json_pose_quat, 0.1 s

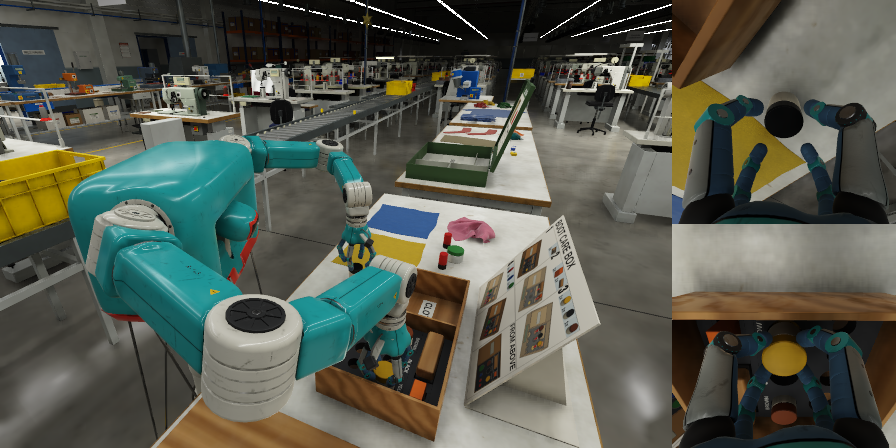R 457 -253 71, 0 0 -100, -36 93 0, 38, tips 0 -25 123, 25 0 123, 0 27 123, -26 0 123. L 412 157 65, 0 0 -100, -41 -91 0, 57, tips 0 35 123, 35 0 123, 0 -35 123, -35 0 123. Base. Camera 380 -735 616, -3 90 -43, 100 3 -1
{"right": {"position": [0.457, -0.253, 0.071], "rotation": [0.001, -0.182, 0.983, 0.002], "gripper": 0.038, "thumb": [0.000, -0.025, 0.123], "index": [0.025, 0.000, 0.123], "middle": [0.000, 0.027, 0.123], "ring": [-0.026, 0.000, 0.123]}, "left": {"position": [0.412, 0.157, 0.065], "rotation": [0.003, -0.978, 0.209, 0.000], "gripper": 0.057, "thumb": [0.000, 0.035, 0.123], "index": [0.035, 0.000, 0.123], "middle": [0.000, -0.035, 0.123], "ring": [-0.035, 0.000, 0.123]}, "base": [0.000, 0.000, 0.000]}

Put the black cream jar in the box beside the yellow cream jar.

{"right": {"position": [0.456, -0.253, 0.070], "gripper": 0.024, "thumb": [0.000, -0.013, 0.118], "index": [0.009, 0.002, 0.117], "middle": [-0.001, 0.009, 0.116], "ring": [-0.010, 0.002, 0.116]}, "left": {"position": [0.412, 0.157, 0.053], "rotation": [0.004, -0.977, 0.213, -0.004], "gripper": 0.049, "thumb": [0.000, 0.030, 0.122], "index": [0.029, 0.000, 0.122], "middle": [0.000, -0.029, 0.121], "ring": [-0.028, 0.000, 0.122]}, "base": [0.000, 0.000, -0.001]}
